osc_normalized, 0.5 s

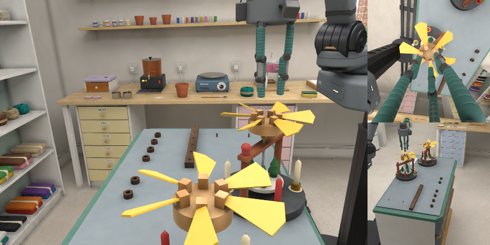R 405 339 1118, -2 0 -100, 59 81 -1, 40. Base. Camera 526 959 1256, 11 -94 -33, -99 -10 -4

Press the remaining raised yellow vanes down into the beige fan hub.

[-0.205, -0.173, 0.318, 0.000, 0.000, 0.000, -0.17, 0.000, 0.000, 0.000]
